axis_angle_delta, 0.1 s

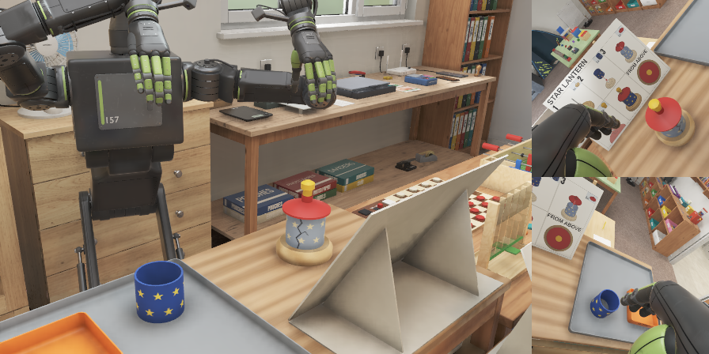R 426 24 1147, 0 0 -100, 100 0 0, 96, tips 15 -12 123, 21 106 124, 4 106 125, -13 107 122, -28 104 102. L 389 362 1120, 0 0 -100, -100 0 0, 96, tips 15 12 123, 21 -106 124, 4 -106 125, -13 -107 122, -28 -104 102. Base. Camera 1483 -156 1373, -87 34 -36, 36 93 3

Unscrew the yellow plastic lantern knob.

right position: -0.1 0.0 0.0
left position: -0.1 0.0 0.0
base: 0.1 -0.1 0.3
